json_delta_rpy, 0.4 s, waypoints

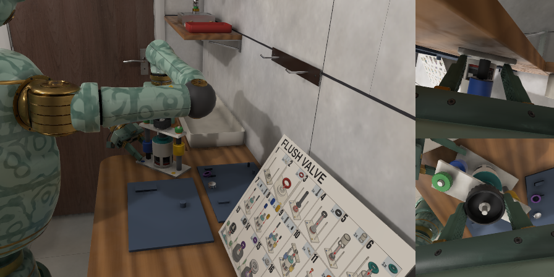R 485 -216 170, 0 0 -100, 57 -82 0, 57. L 494 -135 22, -9 -86 -51, 99 -10 0, 55. Base. Camera -426 -845 594, 82 41 -40, 46 -89 3

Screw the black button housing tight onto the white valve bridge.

{"right": {"position": {"x": 1.4, "y": -0.6, "z": -4.3}, "rotation": {"roll": -0.1, "pitch": 0.1, "yaw": 0.0}, "grip": 0.44}, "left": {"position": {"x": 0.1, "y": 0.9, "z": -11.2}, "rotation": {"roll": 1.4, "pitch": 0.0, "yaw": 0.0}}, "base": {"forward": 0.0, "left": -0.1, "turn_left": 0.0}}
